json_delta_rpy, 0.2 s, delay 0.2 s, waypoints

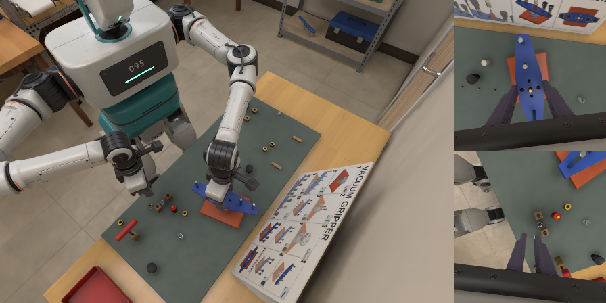R 360 -180 98, 0 0 -100, 94 -34 0, 18. L 543 -16 100, 0 0 -100, 42 -91 0, 56. Base. Camera 774 -196 863, -39 33 -86, 67 74 -2

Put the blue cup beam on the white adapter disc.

{"right": {"position": {"x": -0.1, "y": 0.0, "z": 0.0}, "rotation": {"roll": -0.1, "pitch": -0.1, "yaw": 0.1}}, "left": {"position": {"x": 0.8, "y": 0.5, "z": -12.7}, "rotation": {"roll": 0.1, "pitch": 0.0, "yaw": 0.3}, "grip": 0.36}}
